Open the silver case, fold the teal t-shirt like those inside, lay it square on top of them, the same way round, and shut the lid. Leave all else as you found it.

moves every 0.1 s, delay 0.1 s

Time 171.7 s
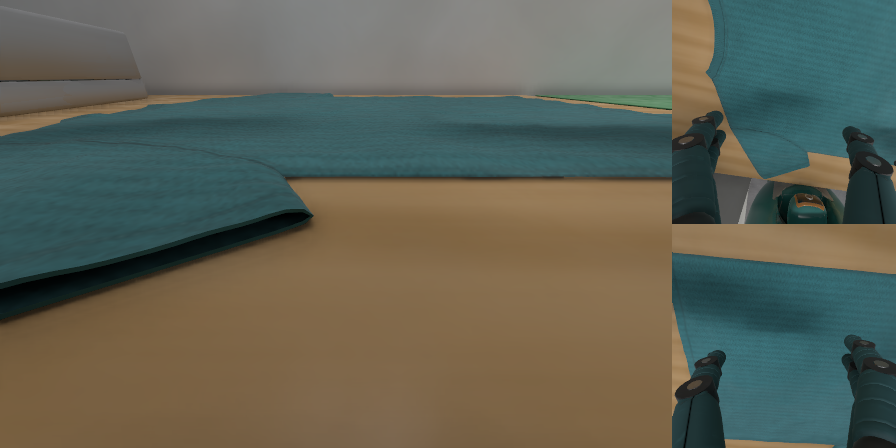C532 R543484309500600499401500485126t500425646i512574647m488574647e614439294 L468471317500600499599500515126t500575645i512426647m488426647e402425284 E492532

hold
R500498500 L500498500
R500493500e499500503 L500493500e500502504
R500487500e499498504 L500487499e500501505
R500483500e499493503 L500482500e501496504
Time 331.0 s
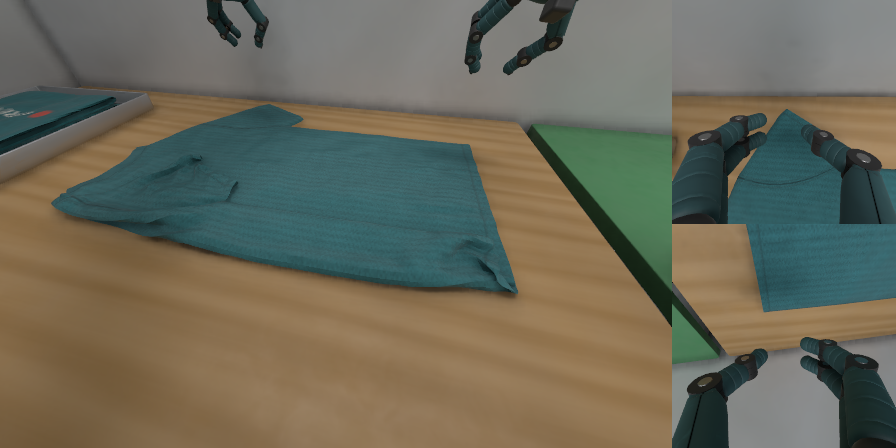C545 R560525363499587549403487520035t500473645i512526647m488526646e576475261 L449525416500582557597514480038t500528645i512473646m488473646e421473314 E525545

R499542499497500501500e520547508 L500541500e486525512
R500530501e523546507 L500529501e480523511
R500519501501500500500e519540506 L500519501e482520508
R500515500e515536505 L500515500e485520507
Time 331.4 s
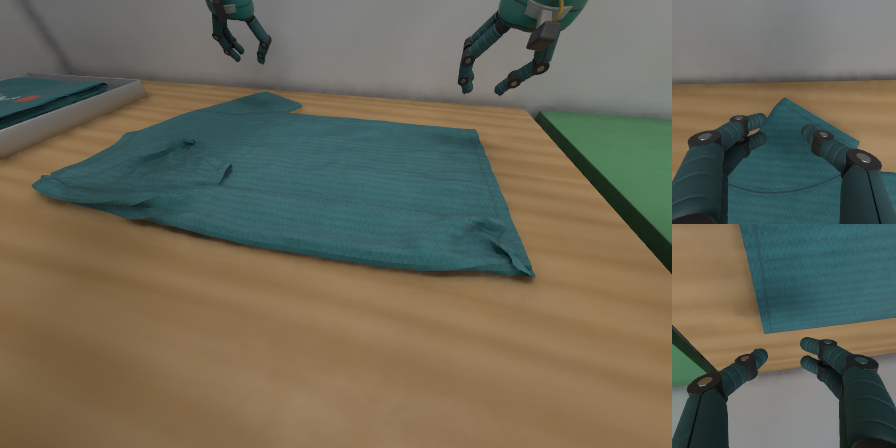C545 R560529363497589546403486521035t500473645i512526647m488526646e584482265 L449530416498584554597515479038t500528645i512473646m488473646e415472319 E525545

R501514501501500500500e513533505 L500513501e487521505
R501514501e511532505 L500513501501500499500e488521504
R500512501501500499500e508531505 L500511501e489520503
R500508501502500499500e506530505 L501508501501500499500e491520503
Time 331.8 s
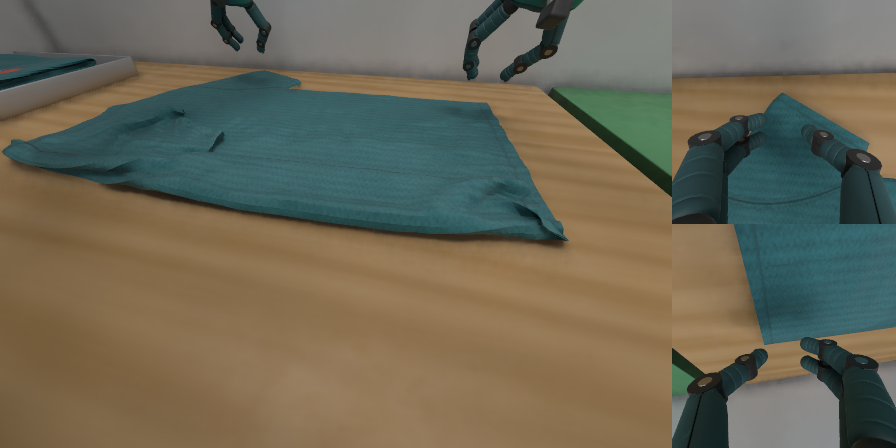C545 R560524364497588547403486520035t500473645i512526647m488526646e589486268 L450524417499584555597515480038t500528645i512473646m488473646e411470322 E525545

R500500501e504522504 L501501501502500499500e493515502
R501496501e501509502 L500496501
R500497501 L500496500
hold
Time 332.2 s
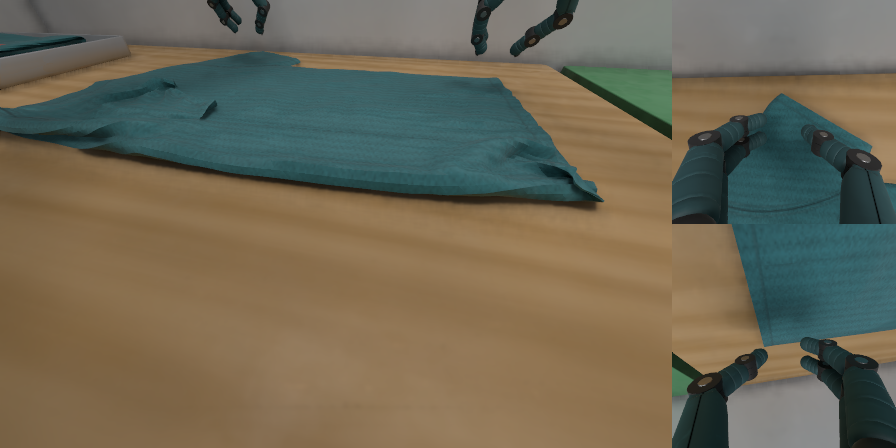C545 R561517365498587549403487520035t500473645i512526647m488526646e591484270 L450517419500582557597514480038t500528645i512473646m488473646e409467323 E525545

hold
hold
E499492
L500501500 E497468
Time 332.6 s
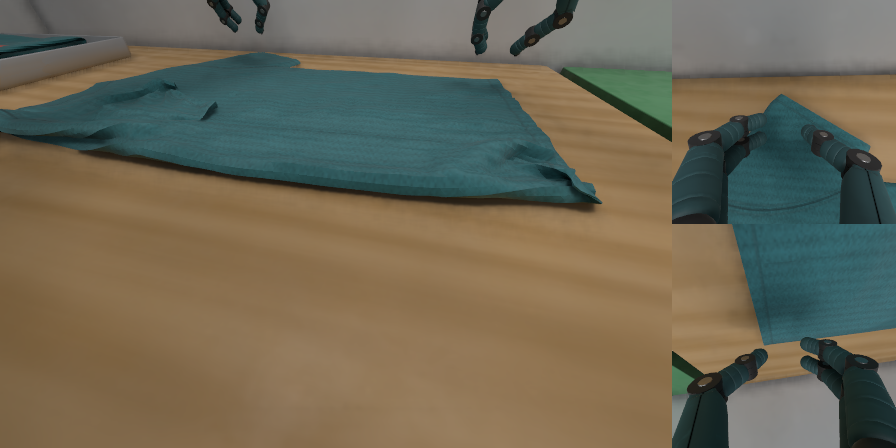C545 R561518365498587549403487520035t500473645i512526647m488526646e590484270 L450518418500583556597514480038t500528645i512473646m488473646e409467323 E525545

E494435
E492406
L500501500 E491393
E491402
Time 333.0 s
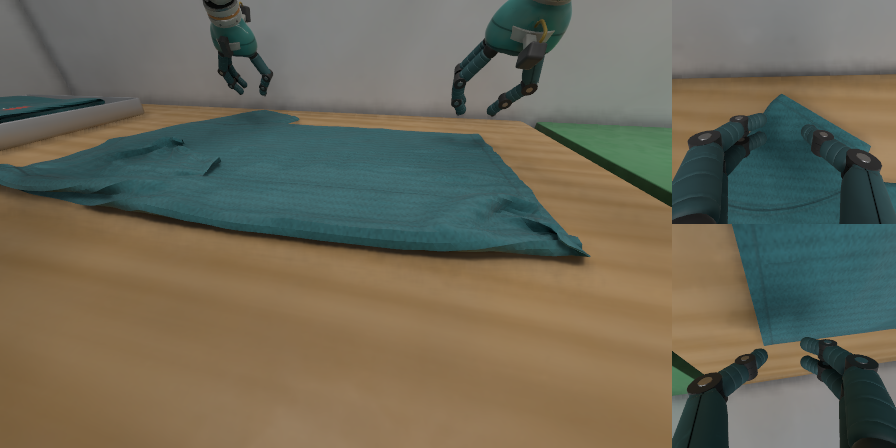C530 R558523365497587548402487518035t500473645i512526647m488526646e589490271 L446523416498583556597514482038t500528645i512473646m488473646e407473319 E524529

E494432
hold
hold
hold
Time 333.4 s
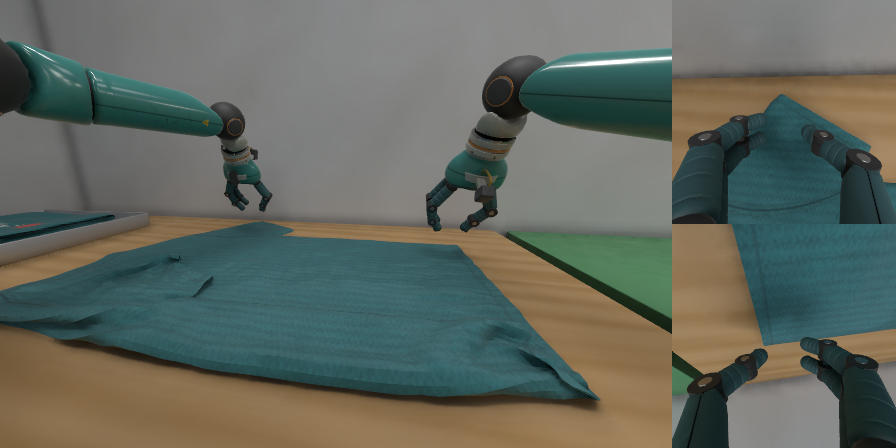C513 R554530367496587548402487516035t500473645i512526647m488526646e588496273 L441530415497583556598514484038t500528645i512473646m488473646e405479317 E522512

hold
hold
hold
R501501505 L501502505
R502503510501500499500 L501503510
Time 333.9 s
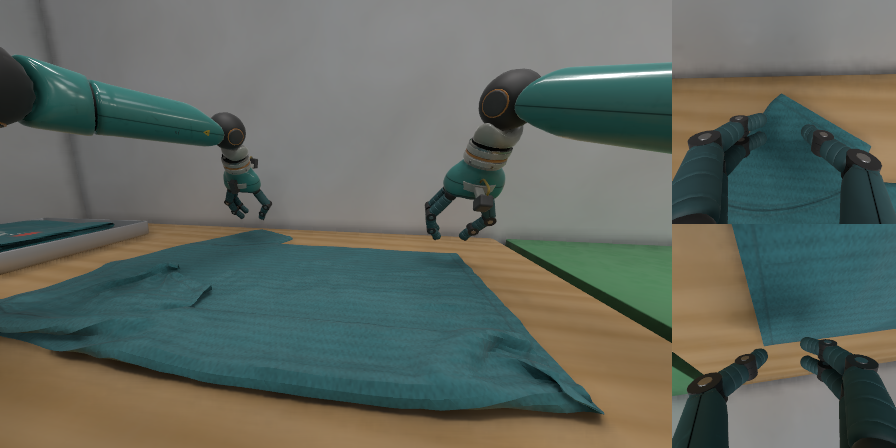C512 R555530368496587548402487516035t500473645i512526647m488526646e588496274 L441530416497583556598514485038t500528645i512473646m488473646e406479318 E522512

R502505514 L502505513
R501507515 L502506514
R501508513501501499500 L502508513501501500500
R501510511 L502510511
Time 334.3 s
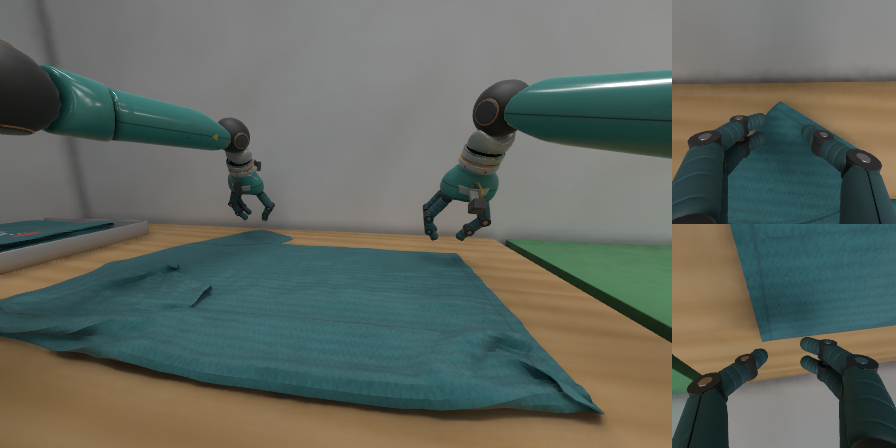C512 R555533374497587549402488516035t500473645i512526647m488526646e583495276 L442533421497583556598514484038t500528645i512473646m488473646e412481320 E522512

R502511509 L501512508501500500500
R501512507 L501512506
R501513505 L501513504
R501512503 L500511502
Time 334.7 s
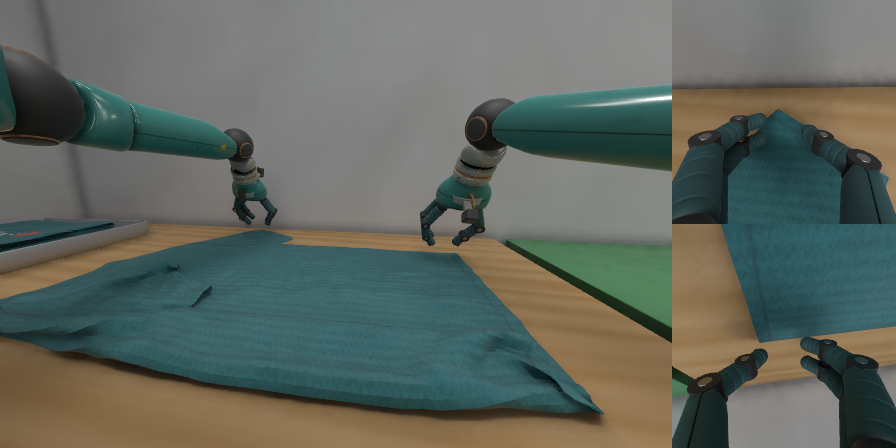C512 R556537377498587550402488516035t500473645i512526647m488526646e580495277 L443537424498582557598514484038t500528645i512473646m488473646e416484322 E522512

L500507500
R500502500 L500503500
hold
hold
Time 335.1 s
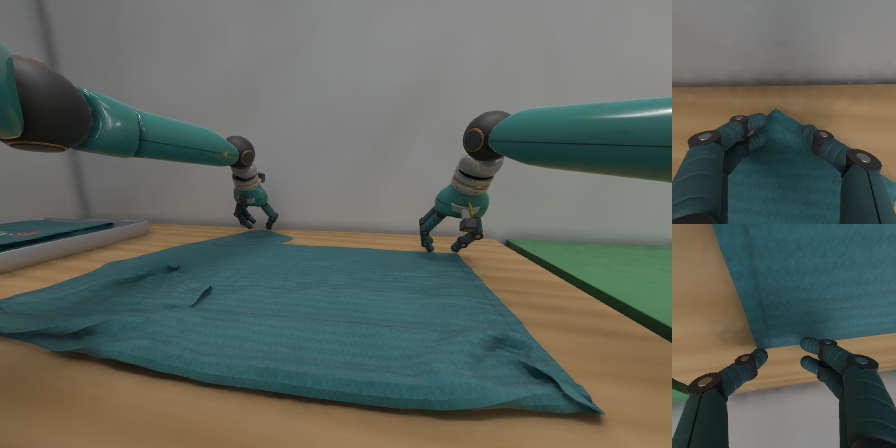C512 R556539377498587550402488516035t500473645i512526647m488526646e579496277 L443539424497582557598514484038t500528645i512473646m488473646e416485322 E522512

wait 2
L500499500
R500498501 L500497501
R500496501 L500495501
R500495501 L501495501
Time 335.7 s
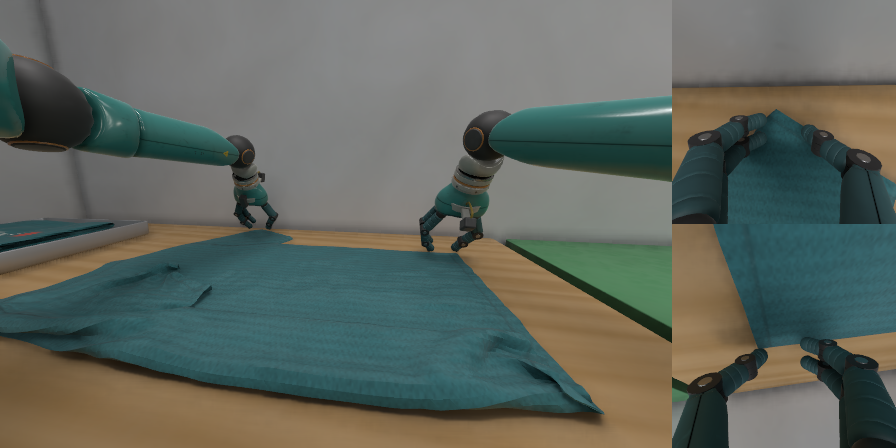C512 R556538378498587550402488516035t500473645i512526647m488526646e579496277 L443538425497582557598514484038t500528645i512473646m488473646e416485322 E522512

R501497501 L500497501
hold
R500500500 L500500500
hold
hold
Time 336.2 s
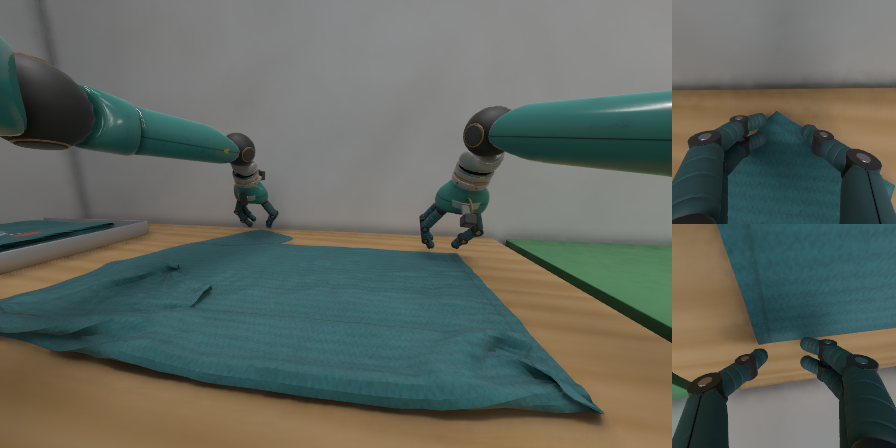C512 R556537378498587550402488516035t500473645i512526647m488526646e579495278 L443537425497582557598514484038t500528645i512473646m488473646e416484322 E522512

R500501500
R500502500 L500502500
R500503500 L500503500
R500504500 L500503500
R500504500 L500503500
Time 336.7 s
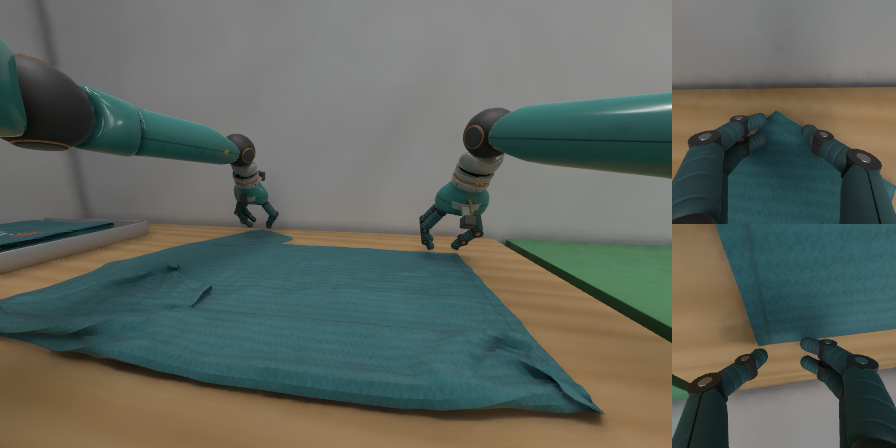C512 R556539378498587550402488516035t500473645i512526647m488526646e579495277 L443538425497582557598514484038t500528645i512473646m488473646e417485322 E522512

R500503500 L500503500
R500503500 L500503500
R500503500 L500503500
R500503500 L500503500
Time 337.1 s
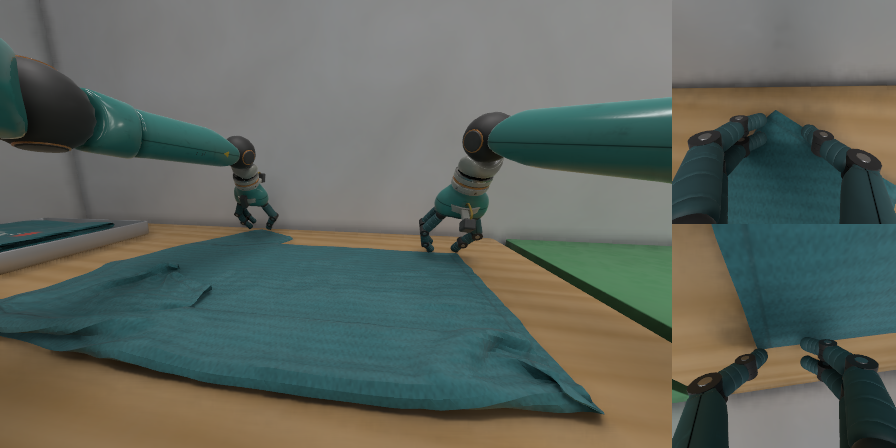C512 R556540378498587550402488516035t500473645i512526647m488526646e579496277 L443540425497582557598514484038t500528645i512473646m488473646e417485322 E522512

R500503500 L500503500
R500503500 L500503500
R500503500 L500503500
R500503500 L500503500
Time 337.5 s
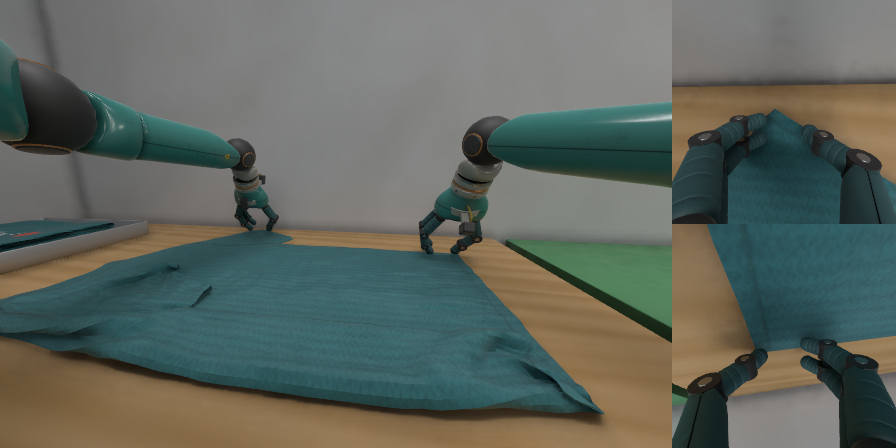C512 R556541378498587550402488516035t500473645i512526646m488526646e578497277 L443541425497582557598514484038t500528645i512473646m488473646e417486322 E522512

R500503500 L500503500
R500504500 L500503500
L500503500
L500503500
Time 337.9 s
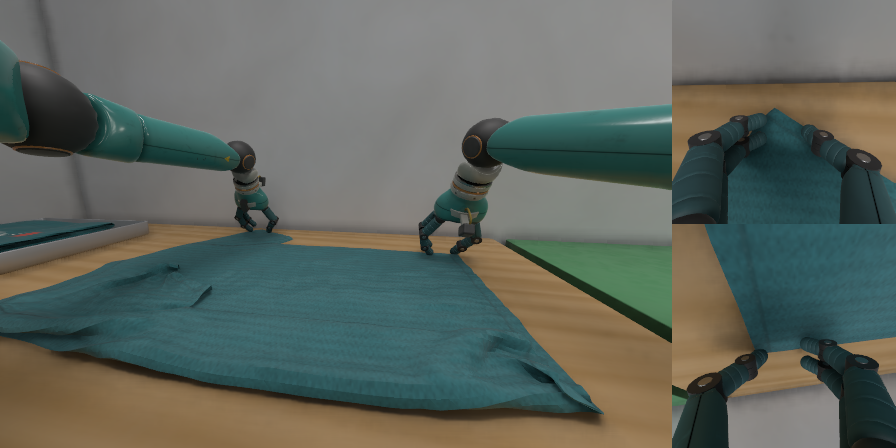C512 R556541378498586550402488516035t500473645i512526646m488526646e578497277 L443542425498582557598514484037t500527645i512473646m488473646e417486322 E522512

R500504500t500499501
hold
Ri500501501
hold
Rt500505500i500496500m500495500 Lt500496500i500504500m500504500
R500504500500500501500i500495500 L500502501500500501500
R499504500500500502500t500505500 L500503501500500502500t500496500i500504500m500504500
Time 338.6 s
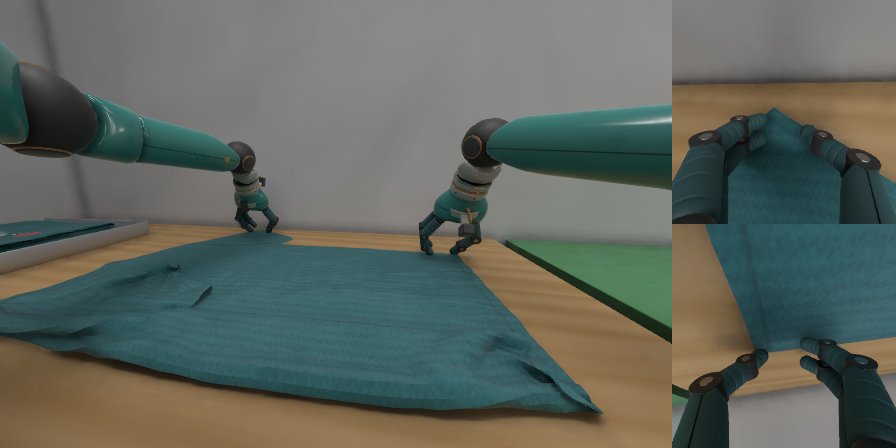C512 R556541378497586551402487516029t500477645i512524647m488522646e578497277 L443542425497582557598514484031t500524645i512476646m488476646e417486322 E522512

R499504500500500502500t500505500i500495500m500495500 L500503501500500503500t500496500i500504500m500504500
R499504501500500502500t500505500i500495500m500495500 Li500504500m500504500
R499504501t500505500i500495500 L499503500500500502500t500497500i500504500m500504500
R499504500500500502500t500505500i500495500m500495500 L499503500500500502500t500497501i500504501m500504501
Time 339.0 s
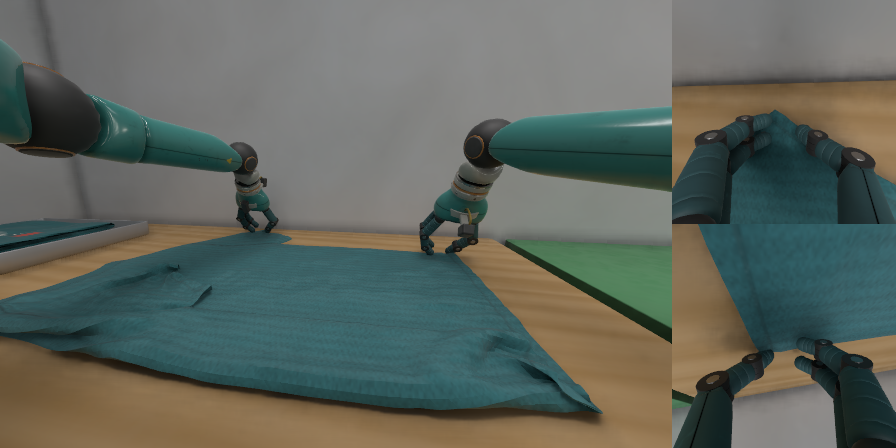C512 R555541378495586551402485516019t500482645i512520647m488517646e579497277 L443542425495581558597517484023t500520645i512481646m488480646e418486322 E522512

R499504500t500505500i500495500m500495500 L499503500500500502500t500497501i500504501m500504501
R499504500499500502500t500505500i500495500m500495500 L500503500500500502500t500497501i500505500m500505500
R499504500499500502500t500505500i500495500m500495500 L499503501500500503500t500496501i500506500m500506500
R499504500t500505500i500495500m500495500 Lt500496500i500506499m500506499
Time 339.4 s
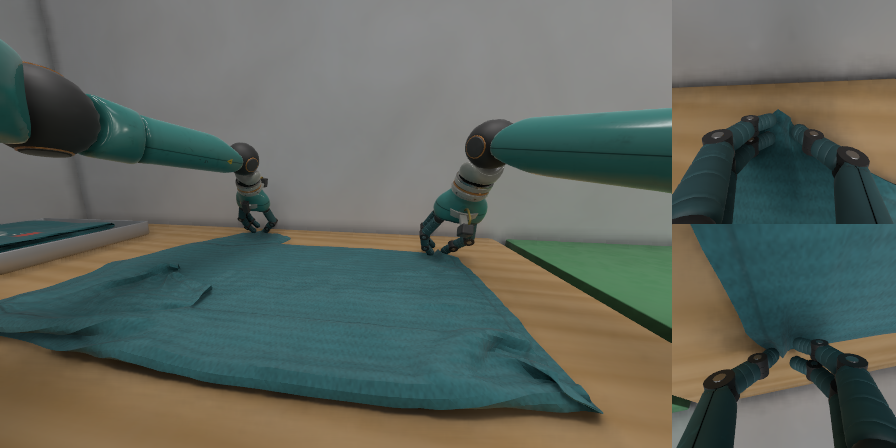C512 R554541378492586551403482516008t500488645i512516647m488512647e579498277 L443542425493581558597520484012t500515645i512486647m488485647e418486322 E522512

R499504500500500501500t500505500i500495500m500495500 L500503500500500502500t500495500i500506500m500506500
R499504500500500501500t500505500i500495500m500495500 L500503500500500502500t500495500i500506500m500506500
R500504500500500501500t500505500i500495500m500495500 L500503500500500502500t500496500i500505500m500506500
R500504500500500501500t500505500i500495500m500495500 Lt500496500i500506500m500507499
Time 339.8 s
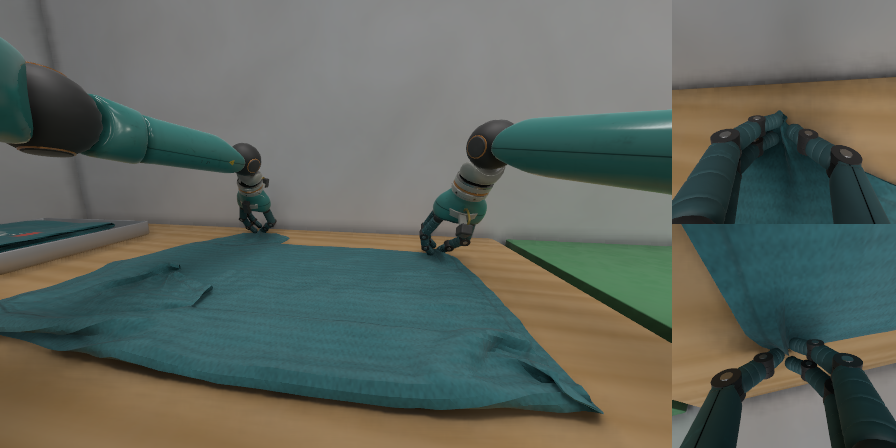C512 R553541378491585552403480516000t500493646i512513647m488507647e579498277 L443542425491580559596522484003t500510645i512492647m488488648e418486323 E522512

Rt500505500i500494500m500495500 L501504500499500501500t500495500i500506500m500507499
R501505500499500500500i500494500m500494500 Li500506500m500508499
Ri500497499 L501504500t500495500i500505500m500508499
R502505500t500513494i500489496m500489495 Lt500495500m500509498
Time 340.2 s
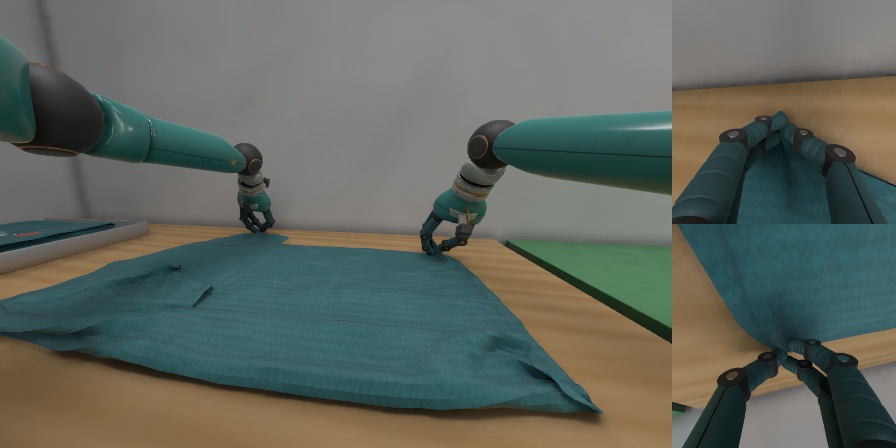C512 R553541378490585552404479515000t500495647i512511648m488504648e579498277 L443542425490581558596523484000t500506646i512497647m488490649e419486323 E522512

R502504500t500525485i500480490m500481489 Lt500495500i500503499m500510498
Rt500531478i500473486m500475484 L502504500t500488494i500511494m500514494
Lt500477486i500520489m500523489
L502503501t500470478i500526484m500530483
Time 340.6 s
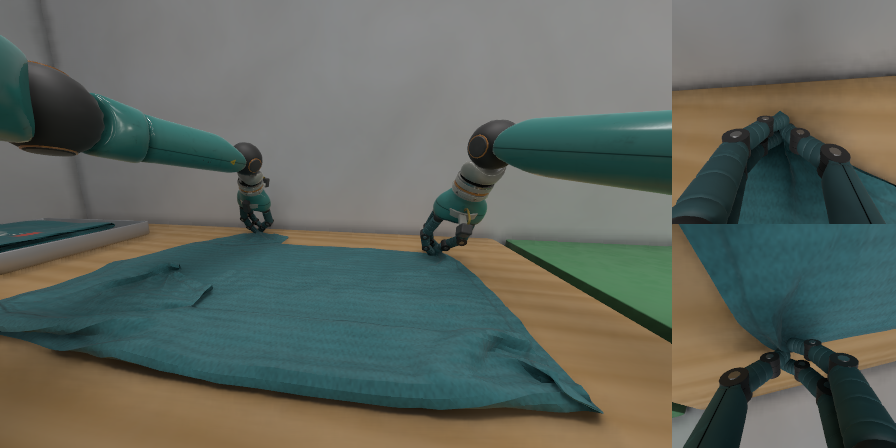C512 R553541378490585551404479516000t500499645i512511647m488500646e579498277 L443542425490581558596523484000t500503646i512499647m488492648e419486323 E522512

hold
Lt500472480
Li500520487
hold
L501503500
hold
R501504500
hold
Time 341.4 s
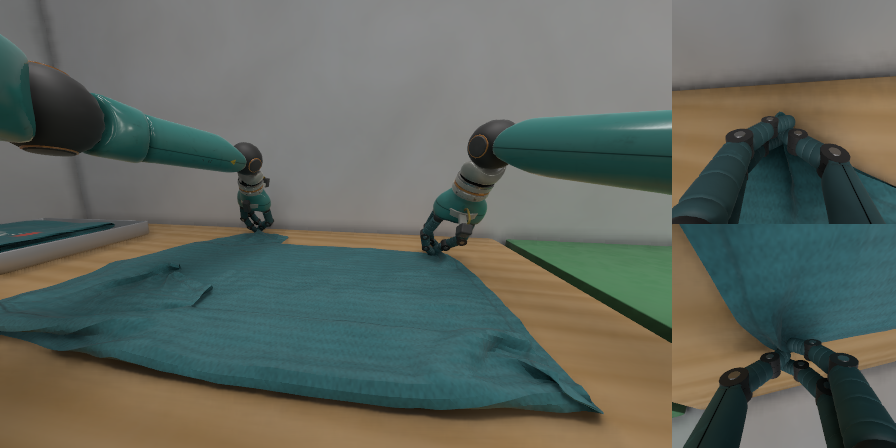C512 R553541378490585551403479516000t500499645i512511647m488500646e579498277 L443542425490581558596523484000t500501644i512504645m488494647e419486323 E522512

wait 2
R501502500 L501499499500500499500
R501499499499500499500 L501494497500500498500
R501497499 L499489496t500476484i500518489m500526486
R500494498500500499500 L499486495499499498500t500481488i500513492m500521489
R500492498500500499500t500524484i500477490m500482490 L499485494499499498500t500486492i500509495m500516492
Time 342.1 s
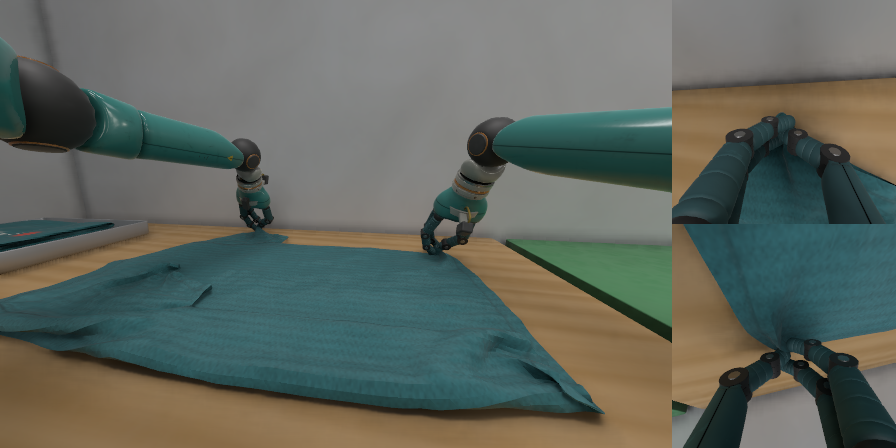C512 R553540378491586551403480516000t500499645i512511647m488500646e580498276 L443539423492581558596521484000t500501644i512504645m488494647e415484322 E522512

R500492497500500498500t500519489i500482493m500487493 L499485493500500498500t500488494i500507496m500515493
R499493497t500514492i500486494m500491495 L498486492500500498500i500508496
R498493496499500499500i500486495 L498486491499500497500
R499493496499500499500 L498486489499500497500
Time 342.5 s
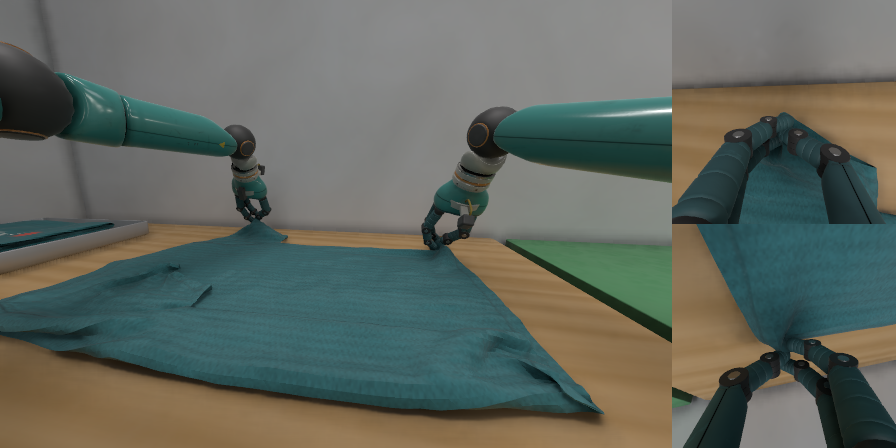C512 R553537376492586551403482516000t500498645i512511647m488501646e581497276 L442532420494581558597518485000t500501644i512502646m488494648e410481320 E522512

R499493495500500498500 L497486487500500497500
R499493494500500497500 L497487485500500497500
R498494493500500497500 L496486484500500497500m500515493
R498494492500500497500 L496487482500500497500
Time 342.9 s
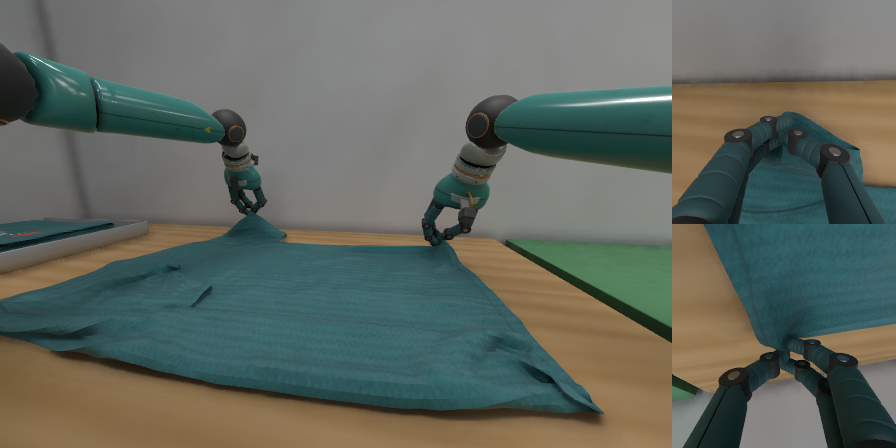C512 R553534374495586550402485516000t500498645i512511647m488501646e582496276 L441526414498582558598514485000t500501644i512502646m488494648e402477316 E522512

R498494491500500497500 L495489481500500497500
R498494491500500497500 L495490481500501497500
R498495491500500497500 L496491481500501497500
R498496491500501497500 L496493481499500497500
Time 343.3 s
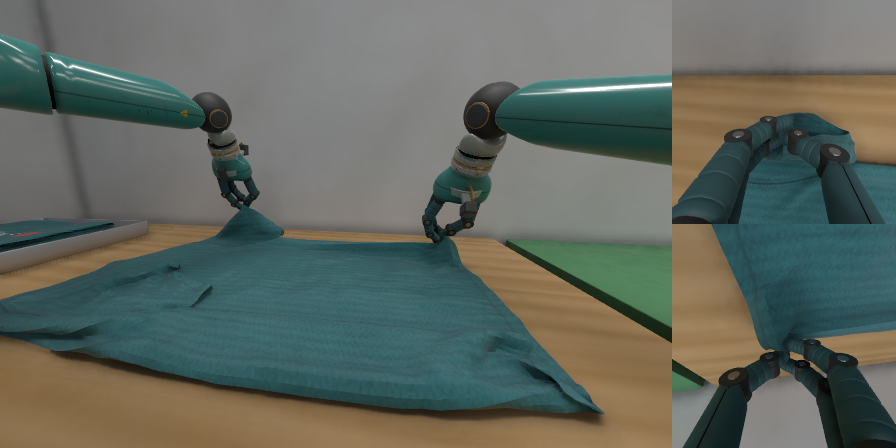C512 R552531370499586551402490516000t500498645i512511647m488501646e585497275 L439521406501582558598510484000t500501644i512502646m488494648e394472310 E522512

R498497491500500497500 L496495481499500497500
R497497491500500497500 L496495481500500497500
R498497491 L496496481500500498500
R498498492500500498500 L496496482500500498500
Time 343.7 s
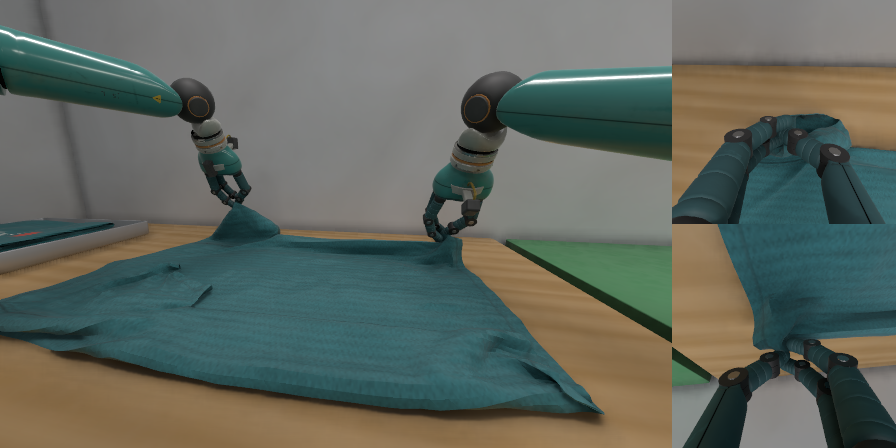C512 R551530366503586551401494516000t500498645i512511647m488501646e587497274 L437519397505581558599505484000t500501644i512502646m488494648e387468304 E522512

R499499492499500497500 L496497482500500498500
R498498492 L496497483500500497500
R498498492500500498500 L496498484
R498499493500500498500 L497498485500500498500
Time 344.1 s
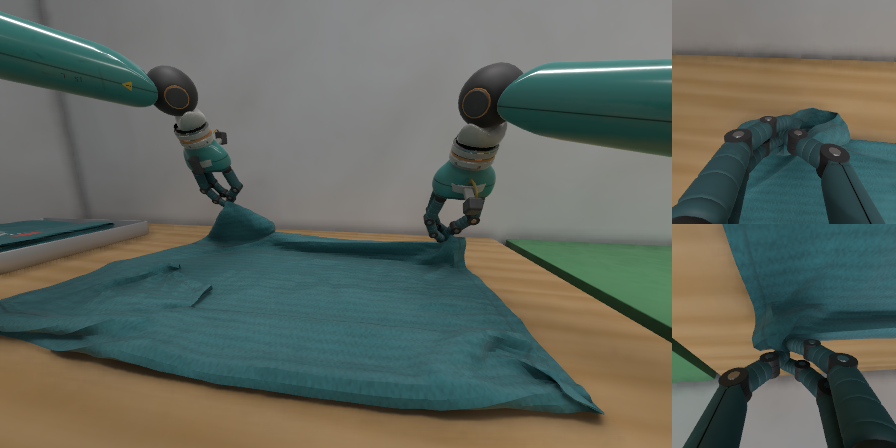C512 R550529362506586551401498516000t500498645i512511647m488501646e588497273 L436517389507581558599502485000t500501644i512502646m488494648e383463299 E522512

R498500493500500498500 L497499486
R499500494500500498500 L497499487499500498500
R499500495 L498500489
L499500493
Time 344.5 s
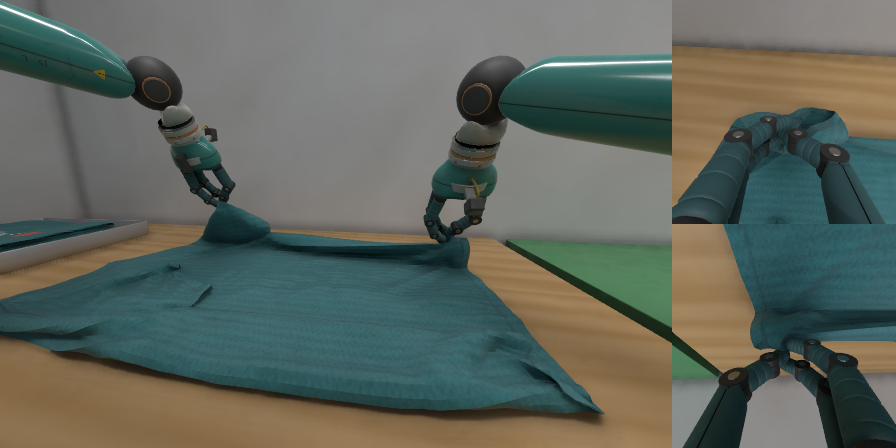C512 R550529360508586551401500516000t500498645i512511647m488501646e589498273 L435517383509581557599500485000t500501644i512502646m488494648e380459294 E522512

R500500499
hold
hold
hold
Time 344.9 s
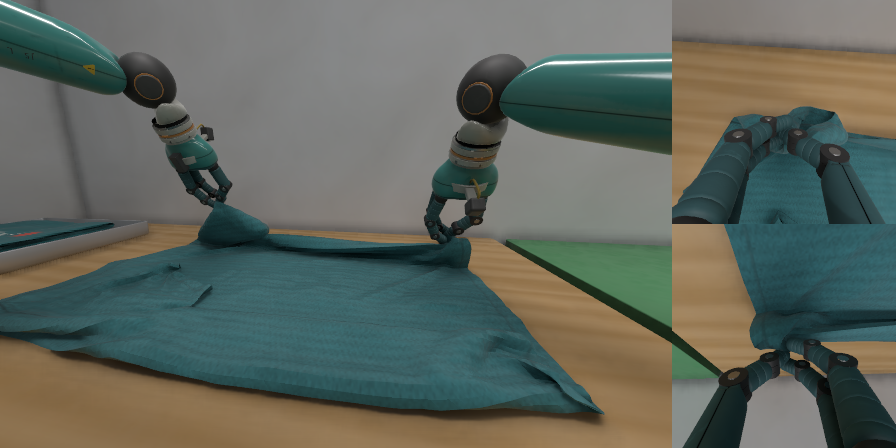C512 R550529359508586551401500516000t500498645i512511647m488501646e589498273 L435517383509581557599500485000t500501644i512502646m488494648e380459294 E522512

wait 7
R500502500 L500501500
Re500497498 L500502500e500497500
R500502500e499493497 Le500495500
R500501500e497490495 L500500501e500494501
